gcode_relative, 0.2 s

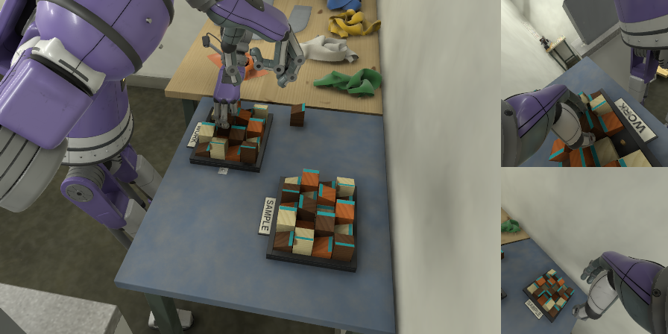R 335 -300 410, 1 0 -100, 100 0 1, 51, tips 15 14 124, 24 80 126, 6 80 125, -10 40 66. L 270 30 77, 0 1 -100, 24 97 1, 33, tips 15 -22 124, 24 -70 125, 7 -70 125, -10 -43 56. Base. Camera 298 -804 730, 3 70 -71, 100 -5 -1

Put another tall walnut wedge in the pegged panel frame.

T1 G91 G1 X0.0 Y0.0 Z0.0 A0.0 B0.0 C0.0 S51.0
T2 G91 G1 X-0.2 Y0.0 Z-4.3 A0.0 B0.0 C0.0 S18.1
